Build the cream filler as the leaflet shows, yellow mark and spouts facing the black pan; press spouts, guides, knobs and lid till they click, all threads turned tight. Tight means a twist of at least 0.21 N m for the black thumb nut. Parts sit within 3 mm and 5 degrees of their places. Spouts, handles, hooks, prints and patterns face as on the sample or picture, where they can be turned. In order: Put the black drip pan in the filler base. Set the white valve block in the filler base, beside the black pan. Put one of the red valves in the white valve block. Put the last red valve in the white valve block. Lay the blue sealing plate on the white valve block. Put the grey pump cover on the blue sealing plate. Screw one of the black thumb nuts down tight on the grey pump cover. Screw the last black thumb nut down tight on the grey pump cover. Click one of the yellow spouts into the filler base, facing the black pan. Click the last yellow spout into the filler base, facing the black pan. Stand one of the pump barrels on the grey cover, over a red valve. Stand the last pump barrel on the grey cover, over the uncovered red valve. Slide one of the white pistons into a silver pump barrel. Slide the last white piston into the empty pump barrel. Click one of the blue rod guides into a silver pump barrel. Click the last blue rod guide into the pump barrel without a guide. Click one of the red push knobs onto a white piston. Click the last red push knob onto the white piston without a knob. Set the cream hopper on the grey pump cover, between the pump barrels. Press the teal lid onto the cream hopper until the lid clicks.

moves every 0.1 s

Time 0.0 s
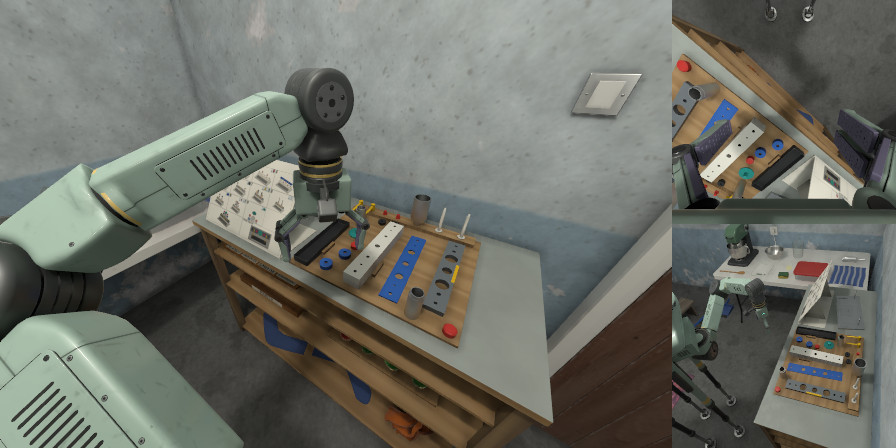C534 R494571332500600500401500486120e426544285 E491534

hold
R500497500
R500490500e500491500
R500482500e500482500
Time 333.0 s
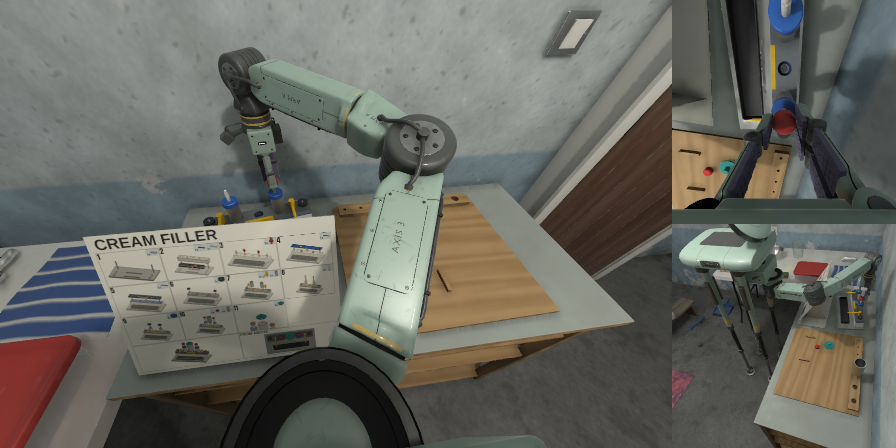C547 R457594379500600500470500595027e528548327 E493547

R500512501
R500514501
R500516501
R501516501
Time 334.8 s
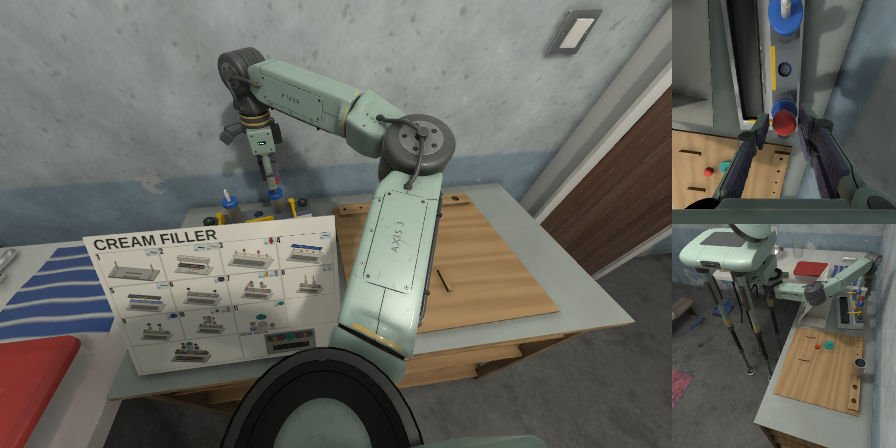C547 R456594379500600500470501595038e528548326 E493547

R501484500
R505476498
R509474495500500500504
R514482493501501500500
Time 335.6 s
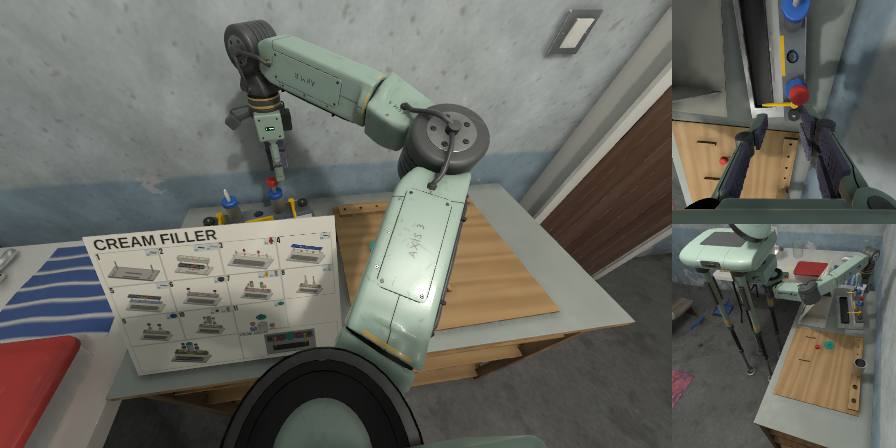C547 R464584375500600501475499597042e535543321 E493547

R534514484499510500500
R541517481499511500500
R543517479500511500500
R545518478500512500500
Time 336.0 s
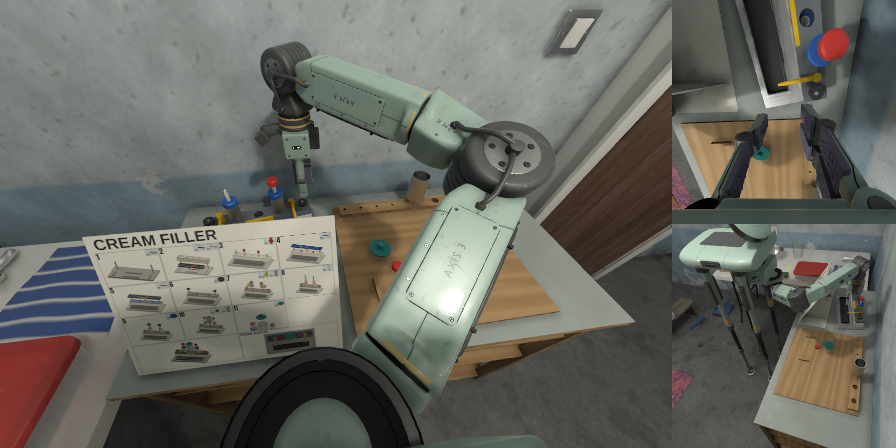C547 R482591366500600501493499600042e552545311 E493547

R544517479499512500500
R544518479499511500500
R544518479499511500500
R545518479499512500500
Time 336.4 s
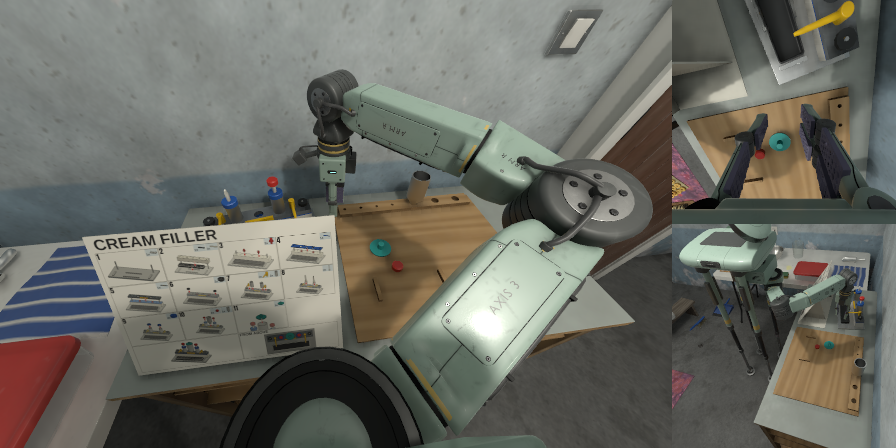C547 R501599357500600500511500599042e567549296 E493547

R545518478499512499500
R544517479500511499500
R545518479500512500500
R544518479499512500500
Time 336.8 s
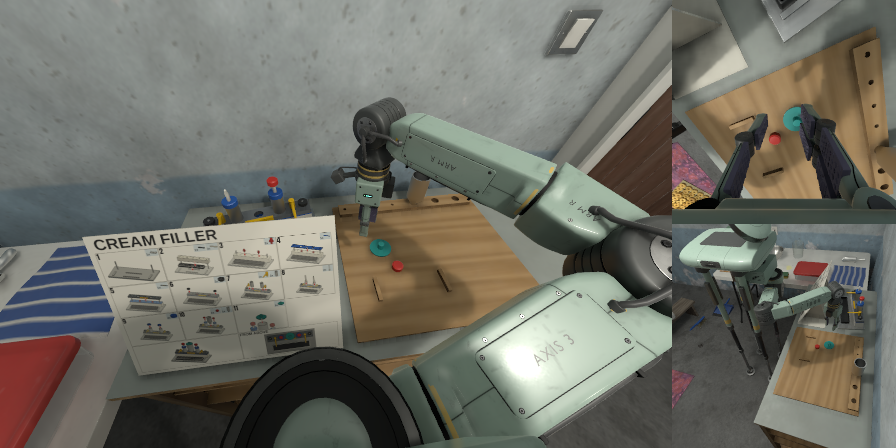C547 R521607347500600501529499596042e578553278 E493547

R540516480499510500500
R534513484500509500500
R526510488500508499500
R518508491499506499500
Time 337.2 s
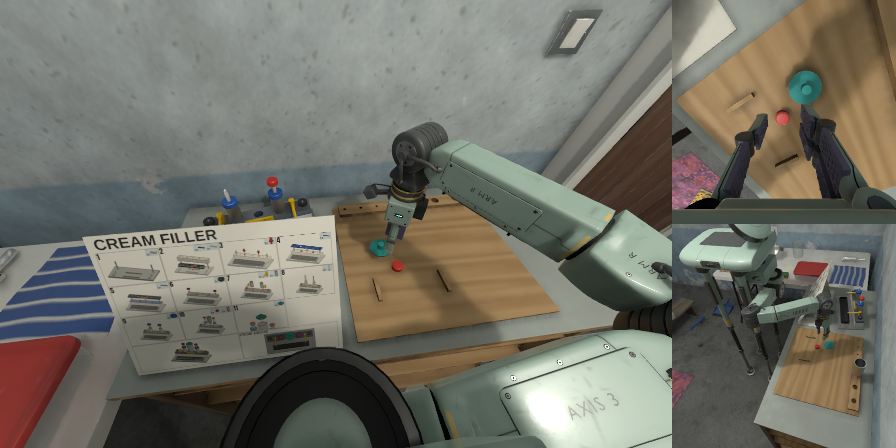C547 R536613340500600500542500591042e583557263 E493547

R512508494499505500500
R511515495
R511522495
R507520496
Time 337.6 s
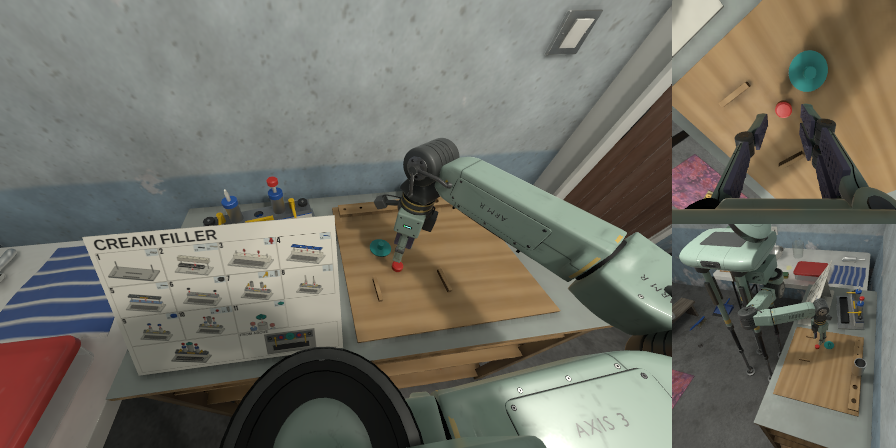C547 R541619337500600500546501589042e585561258 E493547

R503513499
R500506500
hold
R500500500
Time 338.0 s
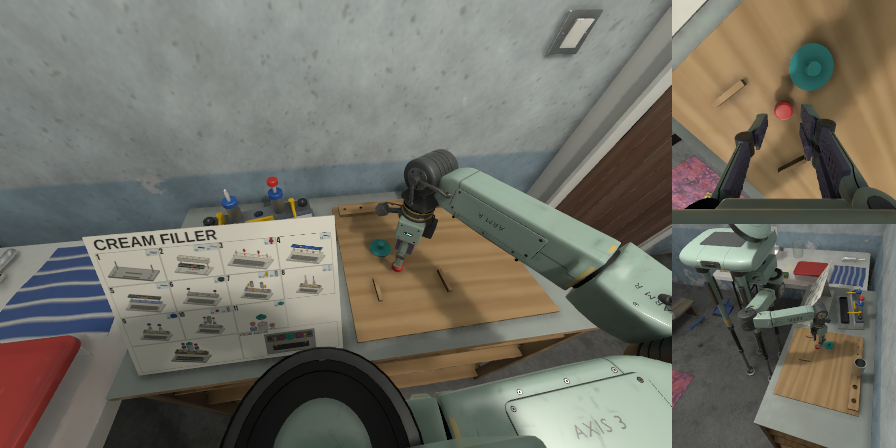C547 R542623337500600500546501589042e585562258 E493547

hold
R500501500
R500506500
R500513499
R499519499
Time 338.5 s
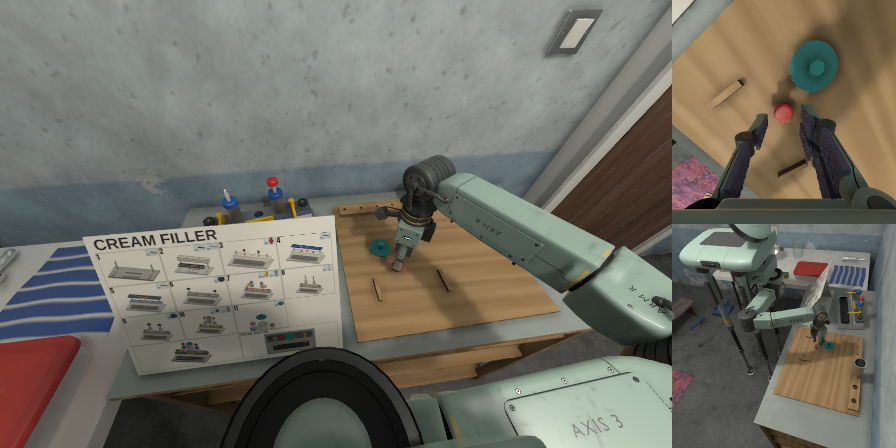C547 R542627337500600500546501589042e586564258 E493547

R499522499
R500518500
R500511500
R500505500
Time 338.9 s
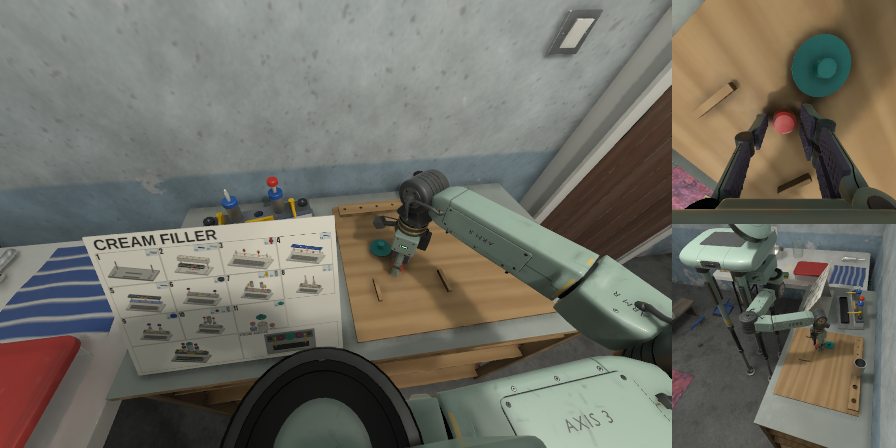C547 R542634337500600500546501589042e586567258 E493547

hold
hold
R500500500500501500460
R500500500500501500460
R500500500500500500460
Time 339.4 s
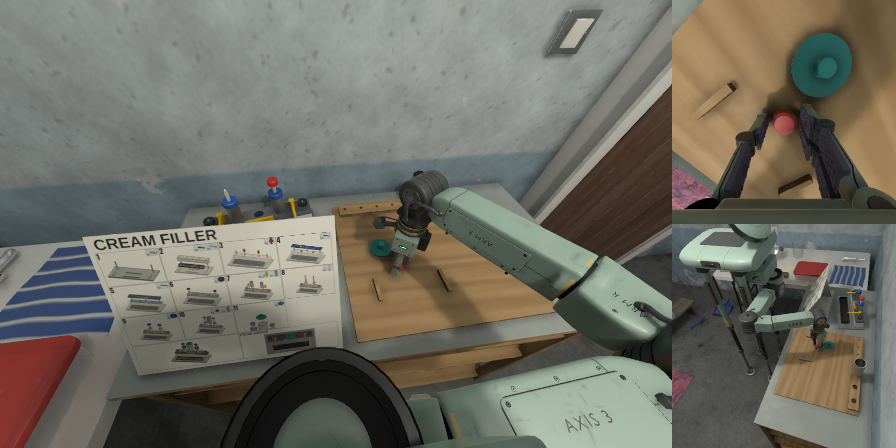C547 R542634337500600500547500588038e586567258 E493547

R500500500500499500462
hold
hold
hold
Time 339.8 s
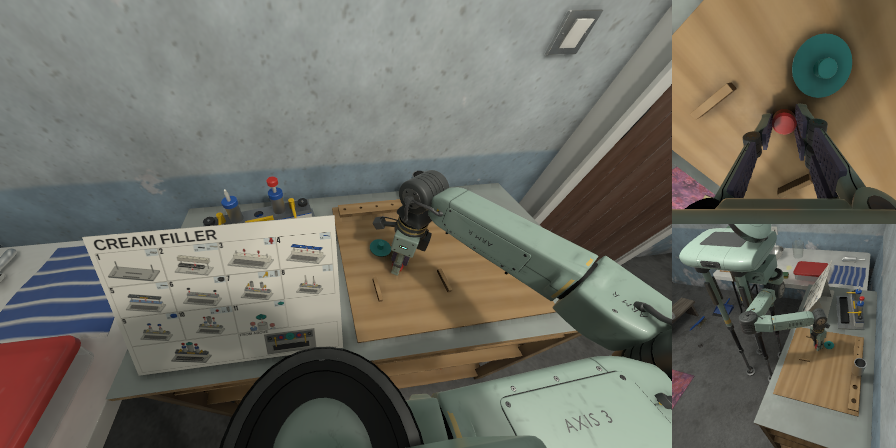C547 R542634337500600500546500589028e586567258 E493547

hold
hold
hold
R499491500
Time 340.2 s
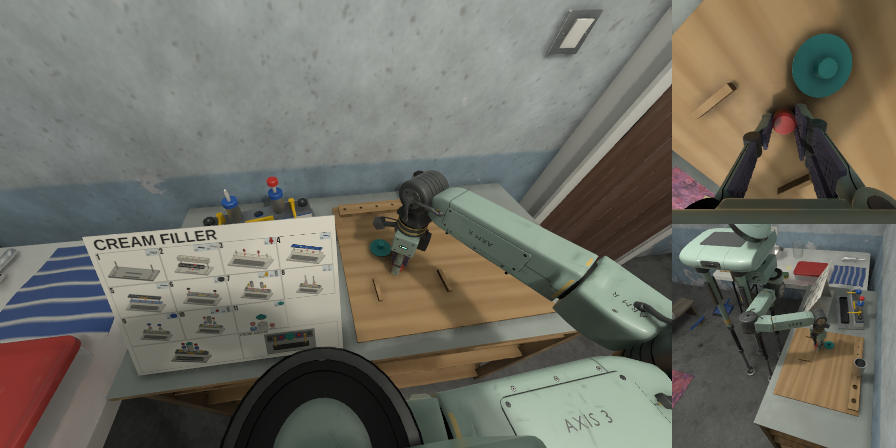C547 R542634337500600500546501589028e586567258 E493547

R497482501
R490476503
R484473505
R483480504500498499500
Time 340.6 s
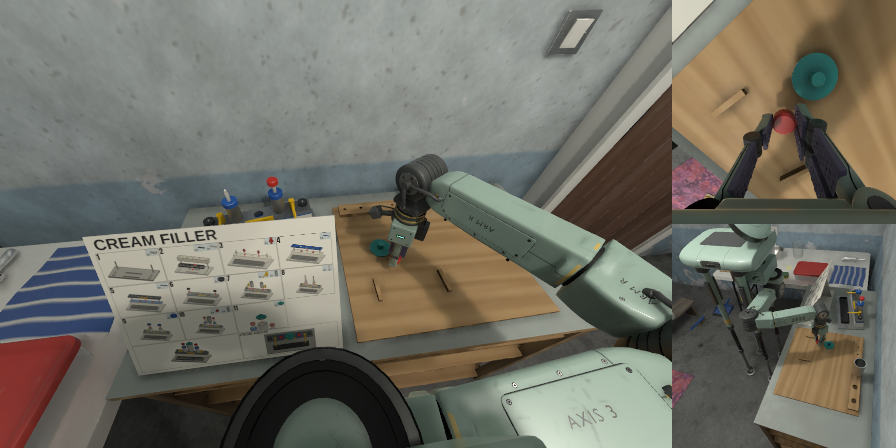C547 R538624338500600500546500589028e585562261 E493547

R484488504500495500500
R480491506500494500500
R472489508500493500500
R463486511500492500500
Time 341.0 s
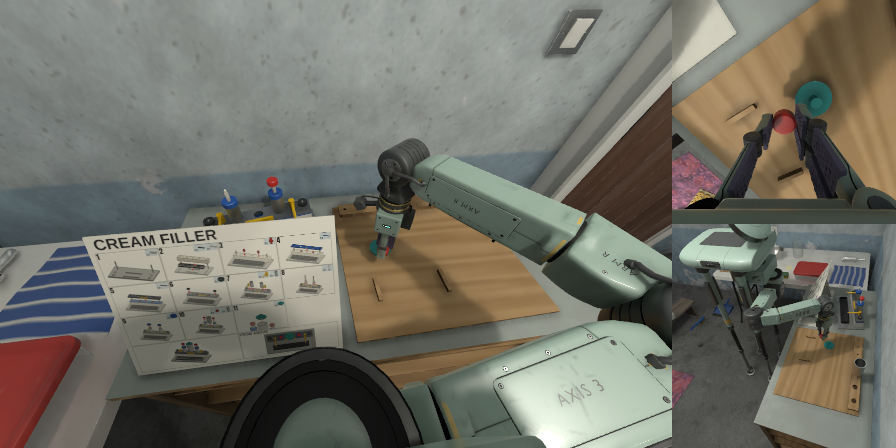C547 R528619340501600500538500592028e583559269 E493547

R454482513500491501500
R450481514500490501500
R451482513500490500500
R451481514500490500500
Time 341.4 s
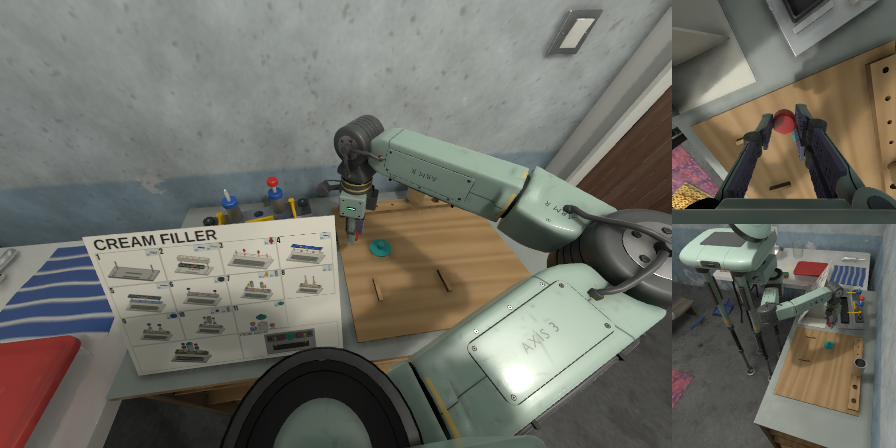C547 R508611346501600500524500597028e575554286 E493547

R450481514500490501500
R452481514501491501500
R450480514501491500500
R450481514500490500500
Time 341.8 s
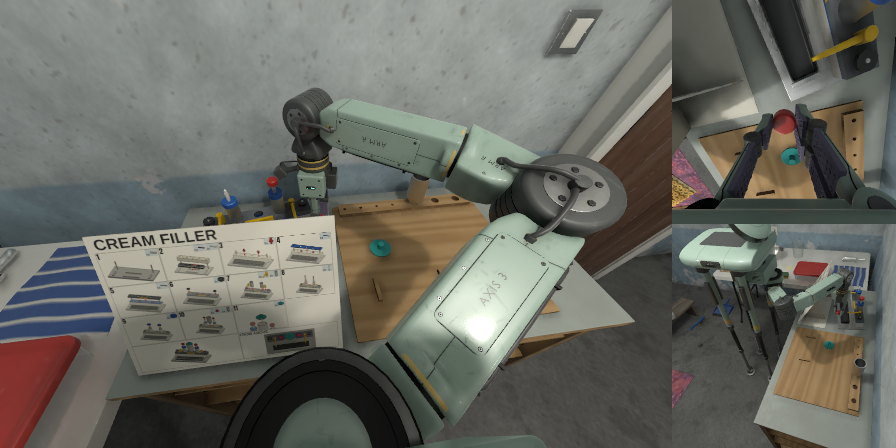C547 R489603352500600500512500599028e561548303 E493547

R451482513500490501500
R452482513501491501500
R452481514501491500500
R450480514500490500500
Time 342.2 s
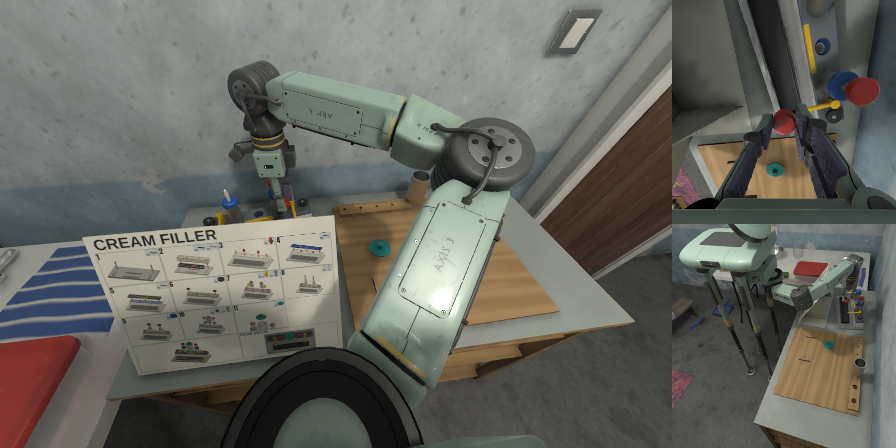C547 R467595358500600500497500600028e543544317 E493547

R451482513500490501500
R451481514501490501500
R452481514501491500500
R458484512501492500500
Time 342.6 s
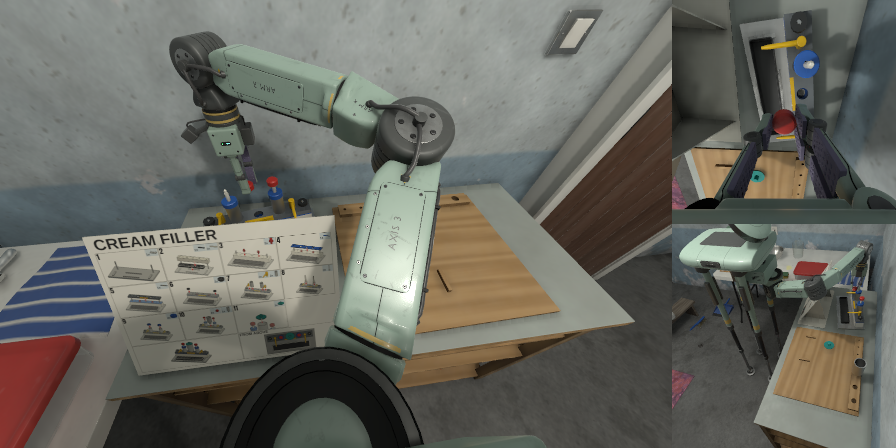C547 R443585365500600499481501598028e522542326 E493547

R465487510501493500500
R476491507501493500500
R485497504501494501500
R486505504
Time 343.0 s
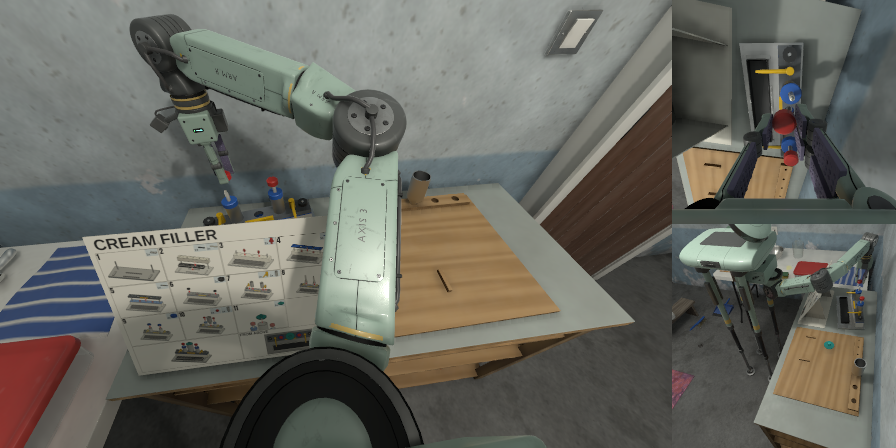C547 R432582368501600500472500596028e510541328 E493547

R486512505500499500500
R490515503
R497513501
R500507500
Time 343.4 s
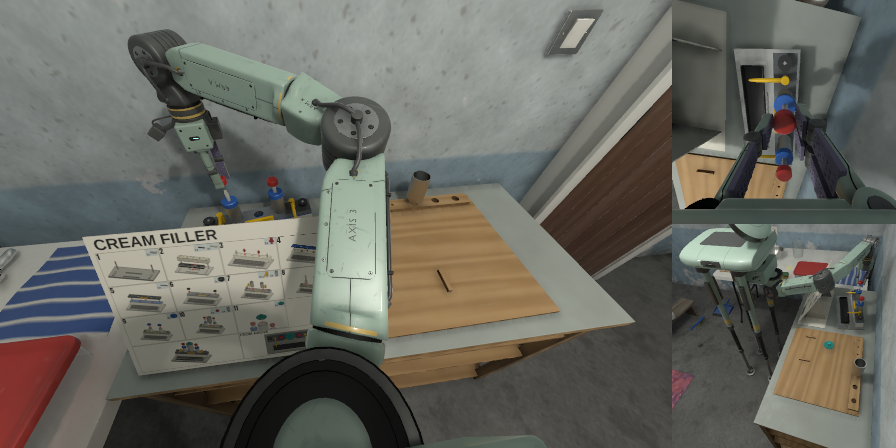C547 R427587369501600500470500595028e506544330 E493547

hold
R500500500
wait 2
R500500500
R500502501
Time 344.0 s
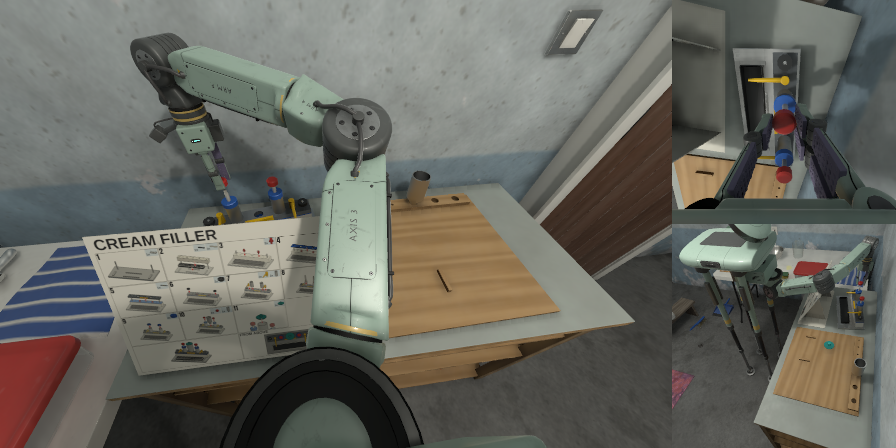C547 R427588369500600500470500595028e507544330 E493547

hold
R500502501
R500503500
R500505500
